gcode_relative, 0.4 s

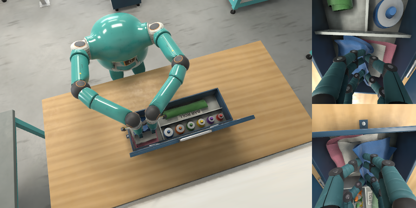R 612 -25 75, -5 6 -100, -100 -1 5, 0, tips 0 -12 146, 12 5 147, -12 3 148. L 610 43 75, -3 -6 -100, 100 -1 -3, 0, tips 0 9 146, 12 -4 146, -12 -4 148. Base. Camera 935 -2 1180, -38 9 -92, 28 96 -2

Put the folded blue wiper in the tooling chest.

T1 G91 G1 X19.6 Y-0.5 Z-9.0 A-0.3 B-0.2 C0.0 S0.0
T2 G91 G1 X19.7 Y0.1 Z-7.9
